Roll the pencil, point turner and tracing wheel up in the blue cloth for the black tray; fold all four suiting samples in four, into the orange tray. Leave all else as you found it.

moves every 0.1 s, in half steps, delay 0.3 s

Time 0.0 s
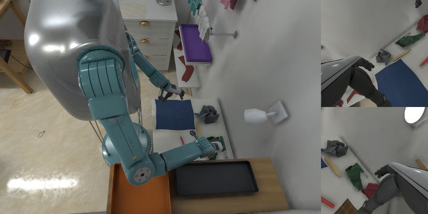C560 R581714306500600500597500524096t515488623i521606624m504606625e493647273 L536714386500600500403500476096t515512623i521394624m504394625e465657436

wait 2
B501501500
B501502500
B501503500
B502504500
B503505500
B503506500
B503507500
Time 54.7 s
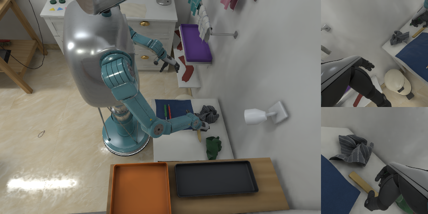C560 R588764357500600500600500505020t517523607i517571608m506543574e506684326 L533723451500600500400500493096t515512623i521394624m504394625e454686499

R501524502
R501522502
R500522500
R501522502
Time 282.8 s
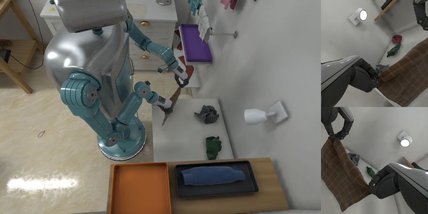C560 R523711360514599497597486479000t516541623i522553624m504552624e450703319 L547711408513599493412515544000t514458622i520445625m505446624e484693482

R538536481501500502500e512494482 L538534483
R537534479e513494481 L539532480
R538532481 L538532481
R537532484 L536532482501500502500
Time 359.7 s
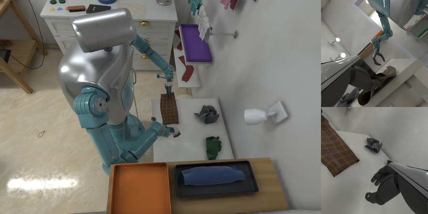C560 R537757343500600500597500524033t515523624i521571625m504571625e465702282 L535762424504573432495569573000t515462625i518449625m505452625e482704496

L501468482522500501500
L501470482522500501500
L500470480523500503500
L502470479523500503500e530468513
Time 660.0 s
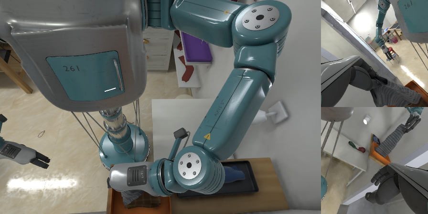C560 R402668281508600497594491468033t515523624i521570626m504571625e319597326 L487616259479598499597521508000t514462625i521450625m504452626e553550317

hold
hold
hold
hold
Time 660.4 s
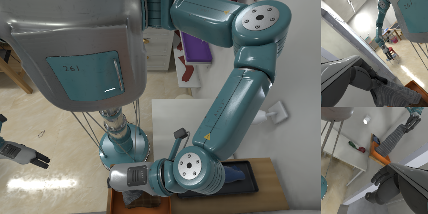C560 R402668281508600497594491468033t515523624i521570626m504571625e319597326 L487616259479598499597521508000t514462625i521450625m504452626e553550317

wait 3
L502496499
L502492499
L503490501
L504492500
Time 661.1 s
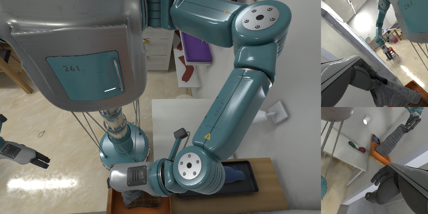C560 R402668281508600497594491468033t515523624i521570626m504571625e319597326 L487615259479598499597521508000t514462625i521450625m504452626e553550317

L506496499
L506502499
L507504501
L507506501
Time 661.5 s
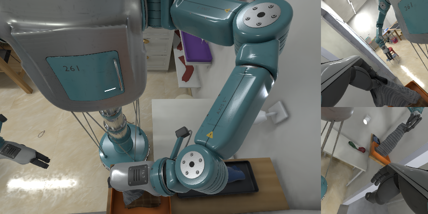C560 R402668281508600497594491468033t515523624i521570626m504571625e319597326 L488614259479598499597521508000t514462625i521450625m504452626e553550317

L504508500
L502510499
L502510499
L502512499
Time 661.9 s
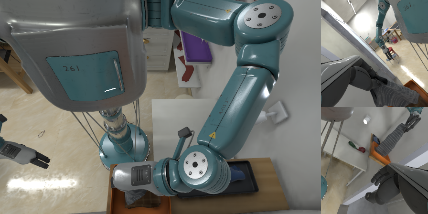C560 R402668281508600497594491468033t515523624i521570626m504571625e319597326 L489615259479598499597521508000t514462625i521450625m504452626e554550318

L500512500
L500512500
L505512502
L512514501
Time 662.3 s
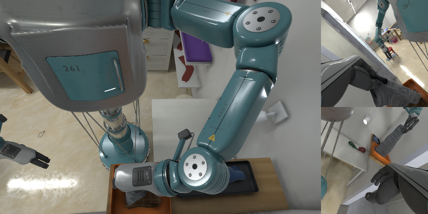C560 R402668281508600497594491468033t515523624i521570626m504571625e319597326 L489617259479598499597521508000t514462625i521450625m504452626e554552317

L513516501499500503500
L513518501
L516516502499500503500
L518516501499500503500
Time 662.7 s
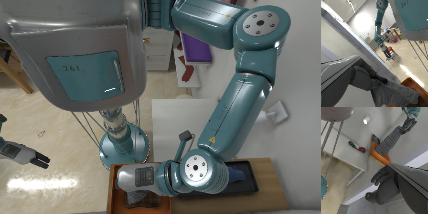C560 R402668281508600497594491468033t515523624i521570626m504571625e319597326 L491620259478598498597522508000t514462625i521450625m504452626e555554317

L518516501500500504500
L518516501
L518516501500500504500
L520516500
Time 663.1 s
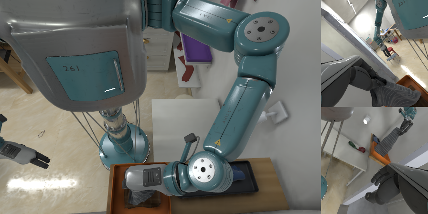C560 R402668281508600497594491468033t515523624i521570626m504571625e319597326 L494624259476597498597524508000t514462625i521450625m504452626e557557319

L519518503501500502500
L518516501499500503500
L521516502500500504500
L525518502
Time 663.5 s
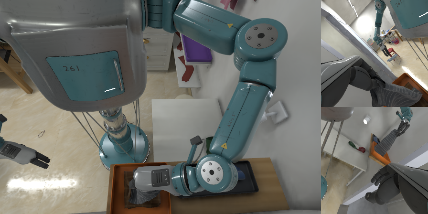C560 R402668281508600497594491468033t515523624i521570626m504571625e319597326 L498627259474596498596526508000t514462625i521450625m504452626e559561320

L527518501501502502500
L526520499
L524520500499502503500
L525520502
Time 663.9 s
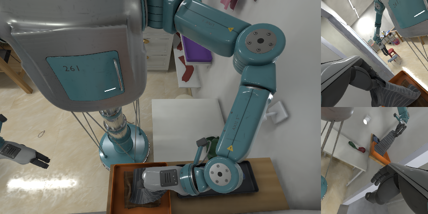C560 R402668281508600497594491468033t515523624i521570626m504571625e319597326 L503631260471596498596529507000t514462625i521450625m504452626e561564321

L525518502
L525518502501500502500
L525518502
L522518501499500498500
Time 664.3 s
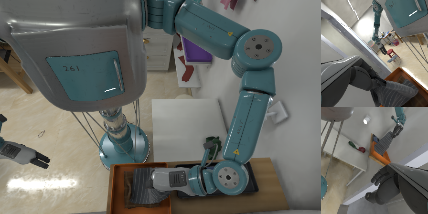C560 R402668281508600497594491468033t515523624i521570626m504571625e319597326 L509636260470595498595530506000t514462625i521451625m504452626e562568321

L521518502500500496500
L521520502
L521520502501500497500
L520520500500500496500
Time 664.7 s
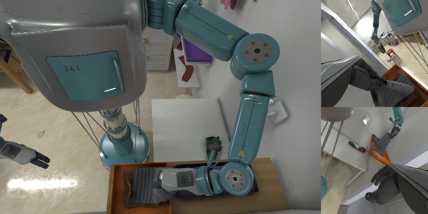C560 R402668281508600497594491468033t515523624i521570626m504571625e319597326 L513639260471596498595529506000t514462625i521451625m504452626e562570322

L515520500499500494500
L509520500500500491500
L504520500500500491500
L504520500500500491500
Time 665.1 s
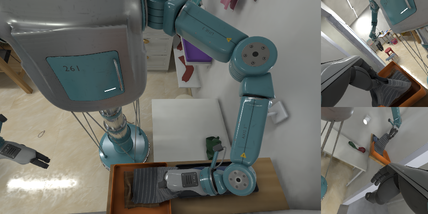C560 R402668281508600497594491468033t515523624i521570626m504571625e319597326 L517643261473596498596527507000t514462625i521450625m504452626e562572322

L506520499500500489500
L504518500500500491500
L503512501
L503506501501500497500
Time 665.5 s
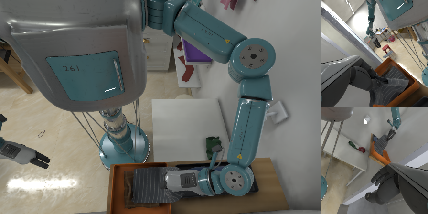C560 R402668281508600497594491468033t515523624i521570626m504571625e319597326 L519648261480598498598520507000t514462625i521450625m504452626e561572321

hold
hold
hold
L487502501501500493500
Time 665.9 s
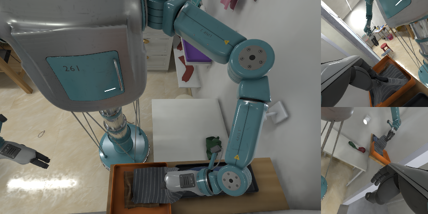C560 R402668281508600497594491468033t515523624i521570626m504571625e319597326 L519649261483599499598517507000t514461625i521450625m504452626e561572320

L477506502500500485500
L472508501500500480500
L472508501502500479500
L472510501503500481500e482484484
L474512501501500482500e485494485
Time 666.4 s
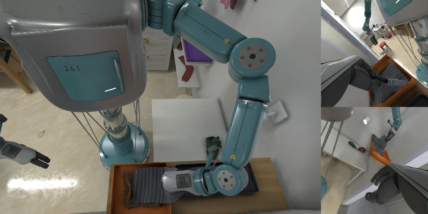C560 R402668281508600497594491468033t515523624i521570626m504571625e319597326 L517650261490599499599510507000t514461625i521450625m504452626e559569319

L476514500501500482500e483494486
L477514502501500482500
L475514502500500480500
L474512501500500480500e470488476
